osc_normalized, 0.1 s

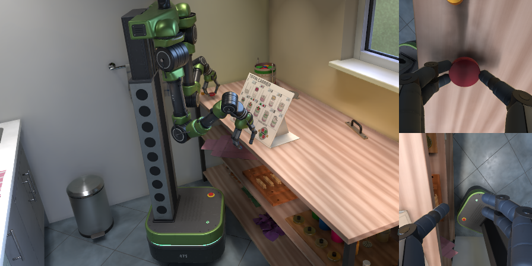R 395 -337 901, -1 -1 -100, -83 -56 1, 48, tips 0 -33 146, 12 32 146, -12 32 147. L 171 535 822, 1 0 -100, 86 51 1, 40, tips 0 28 145, 12 -28 147, -12 -29 147. Base. Camera 419 -1885 1762, -13 88 -45, 99 10 -9

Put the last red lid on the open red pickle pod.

[0.000, 0.000, 0.000, 0.000, 0.000, 0.000, 0.23, 0.000, 0.000, 0.000, 0.000, 0.000, 0.000, 0.000, 0.000, 0.000, 0.092, 0.054, 0.083, 0.001, 0.001, -0.044, 0.60, 0.000, 0.000, 0.000, 0.000, 0.000, 0.000, 0.000, 0.000, 0.000, 0.000, 0.000, 0.000]
